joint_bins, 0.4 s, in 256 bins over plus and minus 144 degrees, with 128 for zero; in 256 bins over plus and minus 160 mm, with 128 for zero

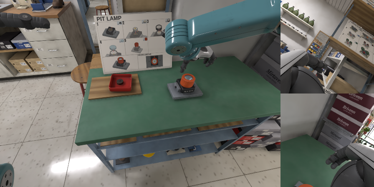R joints 136 39 -128 109 73 -106 157, 550 -350 161, 27 -23 -94, -5 -97 23, 88, tips 15 -5 124, 22 98 126, 4 98 126. L joints 56 17 -8 142 30 -76 90, 514 103 402, 43 -90 -6, -86 -40 -31, 96, tips 15 12 123, 21 -106 124, 4 -106 125. Torso joints 182. Base. Camera 201 -21 453, 65 -18 -73, -27 -96 0

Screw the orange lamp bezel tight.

133 141 127 148 106 132 119 234 128 128 128 128 128 128 128 128 128 128 128 128 128 128 128 128 255 128 128 128 128 128 128 128 128 128 128 128 128 128
